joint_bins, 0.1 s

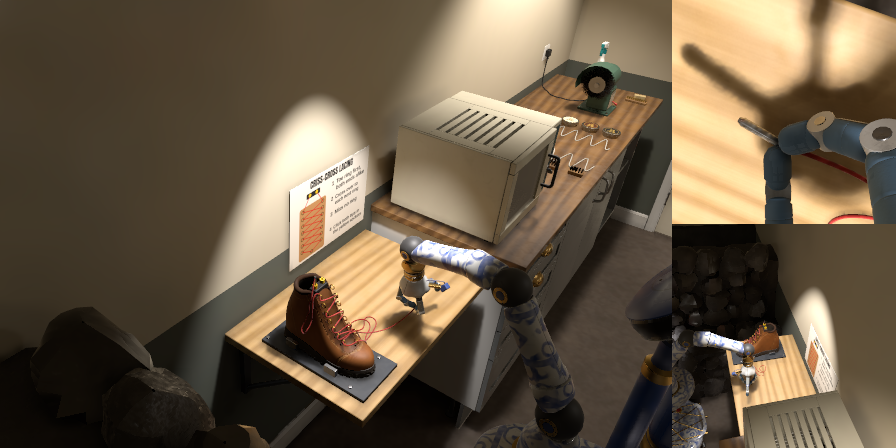R joints 17 30 -4 79 -11 71 -88, 526 -231 845, -8 -20 -98, 33 92 -22, 60, tips 0 -98 134, 8 0 132, -9 0 132. Torso joints 329. Base. Camera 121 1125 2038, 38 -75 -54, -87 -48 5

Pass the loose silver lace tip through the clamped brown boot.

128 128 128 125 127 129 126 82 128 128 128 128 128 128 128 128 128 128 128 128 128
